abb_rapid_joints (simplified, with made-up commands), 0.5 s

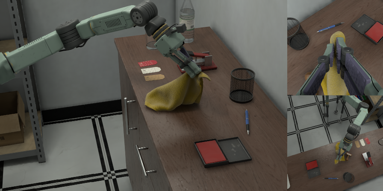R joints -17 104 70 66 91 64 -7, 931 -296 978, 54 -53 -65, -70 -71 0, 4. Torso joints 476. Camera 514 -1591 1726, 16 83 -53, 98 -21 -4
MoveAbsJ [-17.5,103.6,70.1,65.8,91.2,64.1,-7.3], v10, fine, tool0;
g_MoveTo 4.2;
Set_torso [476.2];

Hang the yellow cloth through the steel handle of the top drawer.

MoveAbsJ [-10.3,96.8,75.7,58.1,95.7,55.8,-4.3], v300, fine, tool0;
g_MoveTo 0.0;
